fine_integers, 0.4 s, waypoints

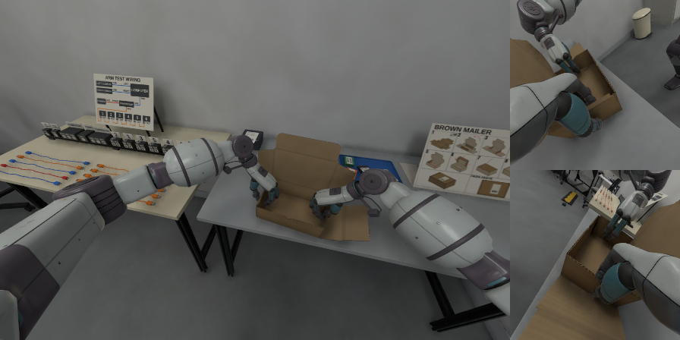R 685 -136 26, 1 1 -100, 14 99 1, 0, tips 14 51 151, 27 57 150, 7 67 155. L 699 110 45, 0 5 -100, 14 99 5, 18, tips 22 -42 152, 30 -80 154, 6 -80 154. Base. Camera 203 20 655, 73 18 -66, 24 -97 0
68530,-13571,2619,2227,31258,114,0,1441,5058,15140,2689,5662,14998,664,6729,15529,69899,11011,4547,-2262,-31270,-837,1788,2174,-4199,15244,2987,-8021,15409,557,-8033,15423,0,0,0

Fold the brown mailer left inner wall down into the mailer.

68621,-13556,1721,2291,31318,41,50,2748,8250,13648,2850,4686,14521,702,5049,14737,69384,10925,4510,-2265,-31273,-406,2573,2088,-3501,15374,2966,-8189,15503,558,-8109,15505,1,-2,0
